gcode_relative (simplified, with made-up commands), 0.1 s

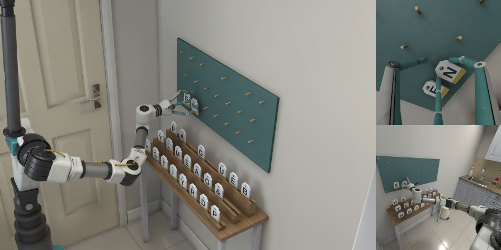R 920 58 354, 100 4 -1, -1 0 -100, 62, tips 0 -38 199, 32 20 199, -32 19 199. Base. Camera -220 -1792 1536, 44 73 -52, 86 -51 1

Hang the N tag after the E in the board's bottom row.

G91 G1 X2.7 Y0.0 Z-0.6 A0.0 B0.0 C0.0 S47.0
